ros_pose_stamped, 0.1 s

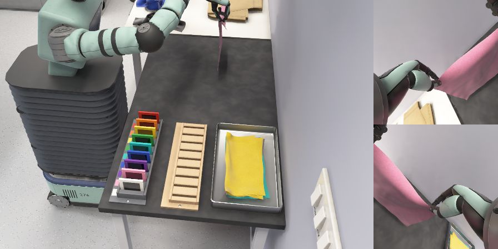R 625 -20 256, 3 0 -100, 100 1 3, 0, tips 14 41 102, 14 52 104, 6 37 53. L 624 173 257, 3 0 -100, -100 0 -3, 0, tips 14 -44 102, 14 -56 105, 6 -38 53. Base. Camera 621 -1311 973, -7 71 -70, 100 9 0
right_pose: {position: {x: 0.6246, y: -0.0202, z: 0.2564}, orientation: {x: 0.704, y: 0.710, z: 0.011, w: 0.012}}
right_gripper: {position: 0.0000}
right_thumb: {thumb_x: 0.0136, thumb_y: 0.0407, thumb_z: 0.1019}
right_index: {index_x: 0.0137, index_y: 0.0523, index_z: 0.1041}
right_middle: {middle_x: 0.0056, middle_y: 0.0375, middle_z: 0.0529}
left_pose: {position: {x: 0.6241, y: 0.1735, z: 0.2573}, orientation: {x: -0.708, y: 0.706, z: -0.007, w: 0.011}}
left_gripper: {position: 0.0000}
left_thumb: {thumb_x: 0.0141, thumb_y: -0.0440, thumb_z: 0.1020}
left_index: {index_x: 0.0138, index_y: -0.0558, index_z: 0.1046}
left_middle: {middle_x: 0.0055, middle_y: -0.0383, middle_z: 0.0526}
base: {forward: 0.0000, left: 0.0000, turn_left: 0.000}

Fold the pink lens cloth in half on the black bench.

right_pose: {position: {x: 0.6476, y: -0.0317, z: 0.2567}, orientation: {x: 0.704, y: 0.710, z: 0.014, w: 0.015}}
right_thumb: {thumb_x: 0.0149, thumb_y: 0.0512, thumb_z: 0.0974}
right_index: {index_x: 0.0150, index_y: 0.0406, index_z: 0.1000}
right_middle: {middle_x: 0.0056, middle_y: 0.0374, middle_z: 0.0530}
left_pose: {position: {x: 0.6469, y: 0.1629, z: 0.2575}, orientation: {x: -0.708, y: 0.706, z: -0.013, w: 0.016}}
left_gripper: {position: 0.0005}
left_thumb: {thumb_x: 0.0140, thumb_y: -0.0467, thumb_z: 0.1004}
left_index: {index_x: 0.0144, index_y: -0.0497, index_z: 0.1028}
left_middle: {middle_x: 0.0056, middle_y: -0.0377, middle_z: 0.0529}
